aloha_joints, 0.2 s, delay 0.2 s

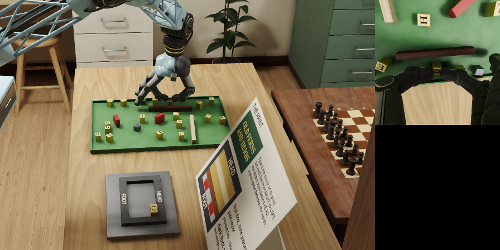R joints -7 56 45 94 -44 53 -112, 616 435 29, -7 0 -100, -100 -2 7, 10, tips 0 -19 158, 30 105 171, 0 15 160, -30 107 170. Torso joints 514. Camera 698 -1245 1030, -1 84 -55, 100 3 3
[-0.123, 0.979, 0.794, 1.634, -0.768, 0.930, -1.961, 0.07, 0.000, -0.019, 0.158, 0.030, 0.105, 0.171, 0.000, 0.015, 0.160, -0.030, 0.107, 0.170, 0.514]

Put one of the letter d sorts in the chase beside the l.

[-0.121, 0.971, 0.800, 1.633, -0.761, 0.939, -1.965, 0.00, 0.000, -0.014, 0.156, 0.030, 0.098, 0.175, 0.000, 0.007, 0.157, -0.030, 0.099, 0.175, 0.514]
